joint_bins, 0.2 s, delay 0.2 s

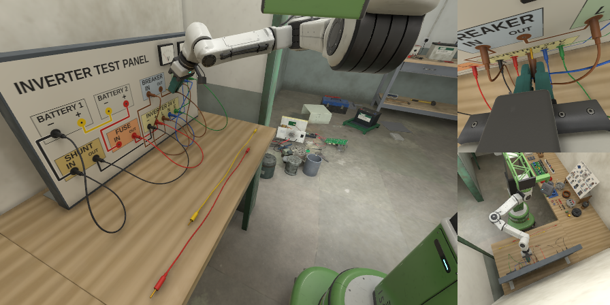R joints 72 87 -102 116 52 -58 58, 906 -185 248, 57 -3 -82, -5 -100 0, 10. Torso joints 537. Base. Camera 388 475 518, 31 -76 -57, -91 -41 5

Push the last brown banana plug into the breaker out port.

128 135 130 129 136 130 126 1 117 128 128 128
